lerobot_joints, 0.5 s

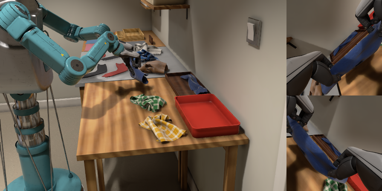R joints 47 17 -53 99 8 -78 50, 560 -64 128, 17 1 -98, 98 9 17, 0, tips 14 34 126, 17 52 126, 7 45 63. L joints 53 31 -61 103 16 -74 58, 559 120 127, 17 -1 -99, -98 6 -17, 0, tips 16 -35 124, 17 -52 125, 7 -45 62. Torso joints 343. Base. Camera 312 -1584 603, 17 91 -37, 98 -20 -3
{"right_j1.pos": 46.8, "right_j2.pos": 17.2, "right_j3.pos": -53.0, "right_j4.pos": 98.6, "right_j5.pos": 7.9, "right_j6.pos": -78.4, "right_j7.pos": 49.8, "right_grip.pos": 0, "right_thumb_x.pos": 13.6, "right_thumb_y.pos": 34.0, "right_thumb_z.pos": 125.8, "right_index_x.pos": 17.2, "right_index_y.pos": 51.6, "right_index_z.pos": 125.7, "right_middle_x.pos": 6.7, "right_middle_y.pos": 44.7, "right_middle_z.pos": 63.1, "left_j1.pos": 52.8, "left_j2.pos": 30.5, "left_j3.pos": -61.2, "left_j4.pos": 103.3, "left_j5.pos": 16.2, "left_j6.pos": -74.2, "left_j7.pos": 58.3, "left_grip.pos": 0, "left_thumb_x.pos": 16.0, "left_thumb_y.pos": -34.7, "left_thumb_z.pos": 124.0, "left_index_x.pos": 16.7, "left_index_y.pos": -52.5, "left_index_z.pos": 124.5, "left_middle_x.pos": 6.6, "left_middle_y.pos": -45.0, "left_middle_z.pos": 62.3, "t1.pos": 342.7, "forward.pos": 0.0, "left.pos": 0.0, "turn_left.pos": 0.0}

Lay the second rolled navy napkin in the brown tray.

{"right_j1.pos": 46.9, "right_j2.pos": 17.3, "right_j3.pos": -53.0, "right_j4.pos": 98.5, "right_j5.pos": 7.9, "right_j6.pos": -78.3, "right_j7.pos": 49.7, "right_grip.pos": 0, "right_thumb_x.pos": 17.4, "right_thumb_y.pos": 59.9, "right_thumb_z.pos": 116.2, "right_index_x.pos": 21.2, "right_index_y.pos": 28.6, "right_index_z.pos": 114.5, "right_middle_x.pos": 6.7, "right_middle_y.pos": 45.0, "right_middle_z.pos": 63.9, "left_j1.pos": 52.8, "left_j2.pos": 30.5, "left_j3.pos": -61.2, "left_j4.pos": 103.2, "left_j5.pos": 16.3, "left_j6.pos": -74.1, "left_j7.pos": 58.2, "left_grip.pos": 0, "left_thumb_x.pos": 16.9, "left_thumb_y.pos": -51.8, "left_thumb_z.pos": 117.8, "left_index_x.pos": 19.5, "left_index_y.pos": -36.7, "left_index_z.pos": 117.6, "left_middle_x.pos": 6.6, "left_middle_y.pos": -45.0, "left_middle_z.pos": 62.7, "t1.pos": 342.7, "forward.pos": 43.6, "left.pos": -22.6, "turn_left.pos": 0.2}
